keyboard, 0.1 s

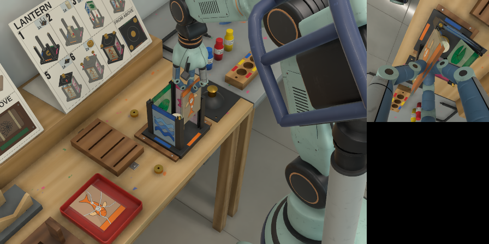R 23 870 909, 2 100 -2, -78 3 62, 0, tips 0 -10 146, 6 4 145, -4 4 145. Base. Camera 1099, 0 74 67, 100 0 0

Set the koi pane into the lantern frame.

> f16 z17
